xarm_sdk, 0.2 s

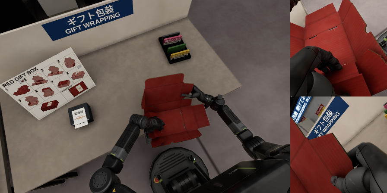R 487 -153 909, 21 98 2, 97 -21 11, 0, tips 16 42 123, 20 57 124, 5 51 124, -12 48 120, -27 52 109. L 378 91 822, -10 11 -99, 12 99 10, 52, tips 14 -15 124, 21 -78 126, 4 -86 124, -12 -87 121, -27 -78 109. Base. Camera 233 238 1818, 34 -18 -92, -44 -90 1
right.set_servo_cartesian([487.0, -152.7, 908.9, 80.5, -83.8, 177.6])
right.set_gripper_position(0)
right.move_thumb(16.4, 42.2, 123.4)
right.move_index(20.2, 57.2, 124.3)
right.move_middle(5.1, 50.5, 124.0)
right.move_ring(-11.7, 48.3, 120.1)
right.move_little(-27.0, 52.1, 109.2)
left.set_servo_cartesian([378.5, 90.6, 821.6, 174.5, -6.3, 173.9])
left.set_gripper_position(463)
left.move_thumb(14.4, -14.6, 124.5)
left.move_index(20.6, -78.0, 125.6)
left.move_middle(4.2, -85.8, 124.4)
left.move_ring(-12.2, -86.7, 121.2)
left.move_little(-27.0, -78.0, 108.9)
base.move(0.0, 0.0, 0.0)

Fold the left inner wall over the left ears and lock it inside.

right.set_servo_cartesian([486.9, -152.5, 906.8, 84.0, -84.0, 174.2])
right.move_thumb(9.5, 65.8, 111.5)
right.move_index(20.5, 47.1, 120.6)
right.move_middle(4.9, 36.1, 114.8)
right.move_ring(-11.7, 48.2, 120.0)
right.move_little(-27.1, 52.0, 109.2)
left.set_servo_cartesian([374.2, 104.1, 804.7, 170.7, -8.3, 174.9])
left.set_gripper_position(328)
left.move_thumb(15.4, -23.2, 123.7)
left.move_index(20.7, -73.6, 125.3)
left.move_middle(4.0, -76.5, 124.6)
left.move_ring(-13.0, -85.3, 121.3)
left.move_little(-27.7, -75.8, 109.7)
base.move(0.0, 0.1, 0.0)
